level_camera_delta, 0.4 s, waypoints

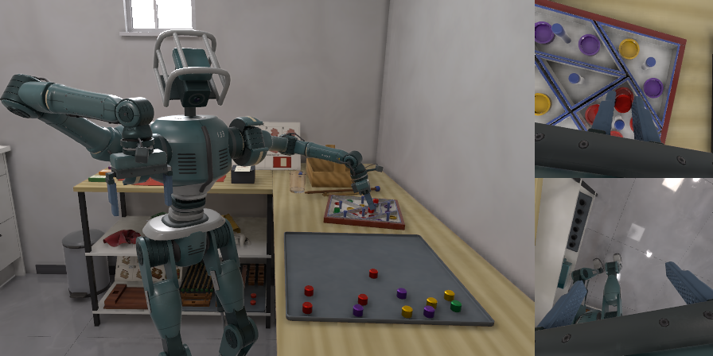R -281 291 827, 0 100 0, -81 0 -59, 110. L 435 521 1498, 41 91 -9, -21 0 -98, 24. Base. Camera 583, 0 26 96, 100 -1 0

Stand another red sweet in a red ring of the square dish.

R500500500 L506509498500500500499 B500500500
